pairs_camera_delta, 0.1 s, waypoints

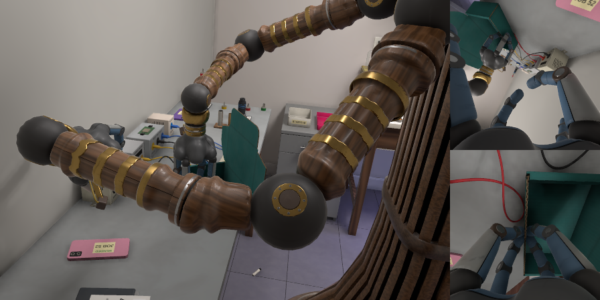R -94 115 1204, -5 91 41, 93 20 -32, 6, tips 0 -13 177, 13 1 178, 0 13 177, -13 0 178. L -260 26 936, 15 15 98, -38 92 -8, 17, tips 0 19 163, 146 0 157, 0 -18 163, -146 0 158. Base. Camera 1465, 5 -91 -42

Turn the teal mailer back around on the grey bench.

R: position x=-1 y=+2 z=-5 rotation rx=+0.2 ry=-3.8 rz=-1.8 grip=-6 thumb thumb_x=+0 thumb_y=+3 thumb_z=-2 index index_x=-9 index_y=-2 index_z=-5 middle middle_x=-1 middle_y=-7 middle_z=-3 ring ring_x=+8 ring_y=+2 ring_z=-4 | L: position x=+0 y=+0 z=+1 rotation rx=+0.3 ry=-0.3 rz=-0.4 grip=+1 thumb thumb_x=+0 thumb_y=+0 thumb_z=+0 index index_x=+1 index_y=+0 index_z=+0 middle middle_x=+0 middle_y=-1 middle_z=+0 ring ring_x=+1 ring_y=+0 ring_z=+1 | base forward=+0 left=+0 turn_left=+0.0
